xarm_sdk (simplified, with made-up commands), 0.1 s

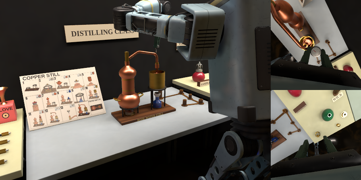R 483 -203 1127, 0 0 -100, 0 -100 0, 50. L 465 295 1130, 7 15 -99, 90 -43 0, 32. Base. Camera -722 577 1257, 94 -12 -31, -14 -99 -4
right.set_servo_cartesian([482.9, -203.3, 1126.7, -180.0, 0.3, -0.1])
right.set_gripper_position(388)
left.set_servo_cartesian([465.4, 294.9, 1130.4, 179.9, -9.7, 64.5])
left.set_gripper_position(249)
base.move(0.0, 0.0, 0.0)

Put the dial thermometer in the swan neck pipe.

right.set_servo_cartesian([483.0, -203.2, 1126.6, -180.0, 0.3, -0.1])
left.set_servo_cartesian([446.9, 333.3, 1161.4, 180.1, -9.8, 64.6])
left.set_gripper_position(0)
base.move(-0.2, 0.1, 0.0)
